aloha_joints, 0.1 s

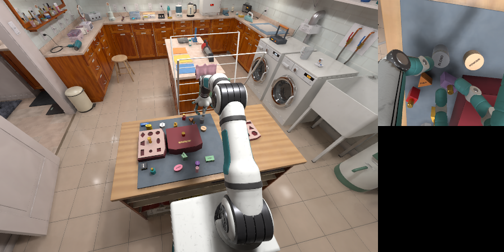R joints 6 54 65 0 61 -139, 740 -70 121, 0 0 -100, -69 73 0, 41, tips 0 -29 146, 113 -36 129, 16 23 147, -16 23 147, -110 -35 132. Torso joints 756. Base. Camera 20 172 839, 64 -12 -76, -19 -98 0
[0.103, 0.948, 1.132, 0.000, 1.061, -2.434, 0.26, 0.000, -0.029, 0.146, 0.113, -0.036, 0.129, 0.016, 0.023, 0.147, -0.016, 0.023, 0.147, -0.110, -0.035, 0.132, 0.756, 0.000, 0.000, 0.000]

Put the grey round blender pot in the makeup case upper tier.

[0.104, 0.994, 1.133, 0.000, 1.012, -2.434, 0.27, 0.000, -0.029, 0.146, 0.113, -0.036, 0.130, 0.016, 0.024, 0.147, -0.017, 0.023, 0.147, -0.113, -0.036, 0.129, 0.756, 0.000, 0.000, 0.000]
